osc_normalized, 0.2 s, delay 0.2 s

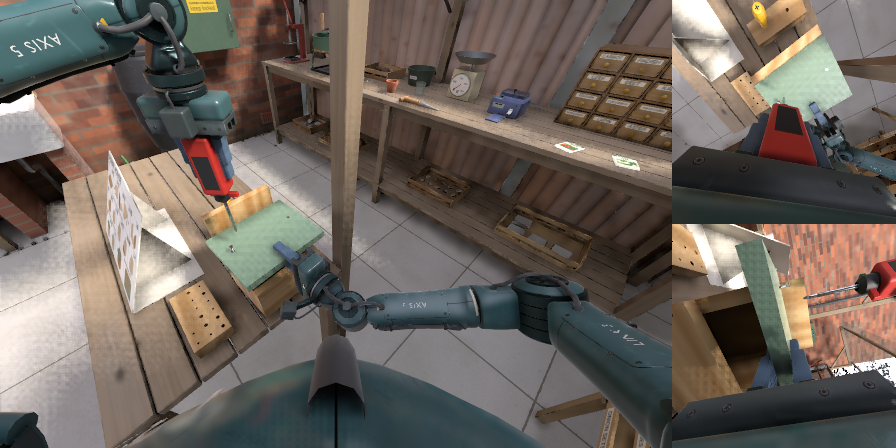R 459 124 210, 68 73 -1, 0 1 100, 18. L 478 213 406, 1 2 -100, -2 -100 -2, 42. Base. Head 0 44. Camera 112 1 631, 72 0 -70, 0 -100 0

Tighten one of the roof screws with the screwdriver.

[0.000, 0.000, 0.000, 0.000, 0.000, 0.000, 1.00, -0.009, 0.006, -0.012, 0.000, 0.000, 0.000, 0.42, 0.000, 0.000, 0.000, 0.000, 0.000]
